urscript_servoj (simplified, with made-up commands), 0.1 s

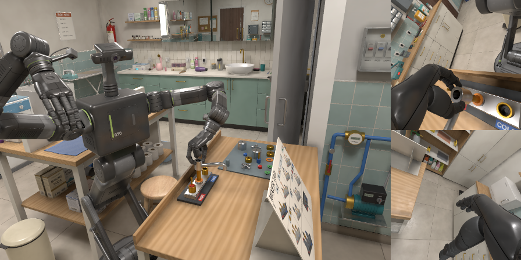R joints 139 65 -83 100 -82 106 -144, 368 -342 464, 0 0 -100, 100 0 0, 96, tips 15 -12 123, 21 106 124, 4 106 125, -13 107 122, -28 104 102. L joints 102 52 -102 105 129 -63 -74, 397 143 144, 11 -7 -99, 40 92 -2, 26, tips 15 -24 125, 25 -66 125, 5 -66 124, -10 -43 56, -22 -41 51. Torso joints 328. Base. Camera 1116 -592 703, -65 66 -37, 72 69 -4
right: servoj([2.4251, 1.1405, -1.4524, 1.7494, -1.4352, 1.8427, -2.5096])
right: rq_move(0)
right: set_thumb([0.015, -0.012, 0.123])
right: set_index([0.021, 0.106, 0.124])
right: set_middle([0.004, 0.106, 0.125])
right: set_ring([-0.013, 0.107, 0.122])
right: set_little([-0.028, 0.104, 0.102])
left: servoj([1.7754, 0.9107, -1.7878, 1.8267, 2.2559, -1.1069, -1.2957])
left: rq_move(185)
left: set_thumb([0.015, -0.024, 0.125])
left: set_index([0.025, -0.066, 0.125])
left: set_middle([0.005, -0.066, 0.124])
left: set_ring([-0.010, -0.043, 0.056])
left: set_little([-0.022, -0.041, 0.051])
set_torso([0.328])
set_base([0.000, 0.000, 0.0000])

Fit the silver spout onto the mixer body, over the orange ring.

right: servoj([2.4252, 1.1397, -1.4524, 1.7481, -1.4353, 1.8430, -2.5099])
left: servoj([1.7741, 0.9097, -1.7937, 1.8301, 2.2466, -1.1033, -1.2929])
left: rq_move(224)
left: set_thumb([0.018, -0.057, 0.113])
left: set_index([0.022, -0.049, 0.119])
left: set_middle([0.005, -0.054, 0.120])
left: set_little([-0.021, -0.041, 0.052])
set_base([0.000, 0.000, 0.0001])
